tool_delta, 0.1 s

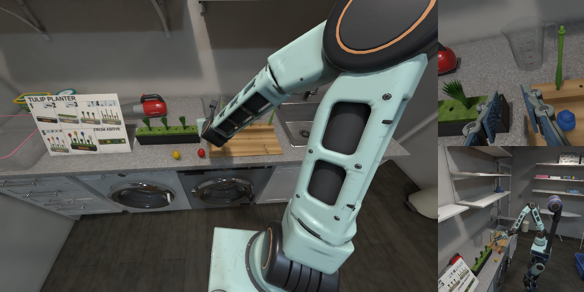R -60 466 544, -18 54 82, 98 0 21, 34. Base. Camera 651, 0 77 64, 100 0 0

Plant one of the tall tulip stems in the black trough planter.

R521546511499499501500 B500500500
